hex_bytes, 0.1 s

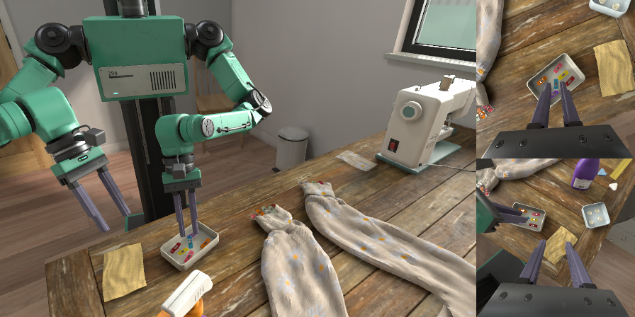R -241 371 413, 40 89 -22, -48 0 -88, 40. L -111 459 471, 11 93 -36, -96 0 -29, 17. Camera 505, 0 50 87, 100 0 0

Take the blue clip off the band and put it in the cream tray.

80080080080080080080082580275D8008008007E9
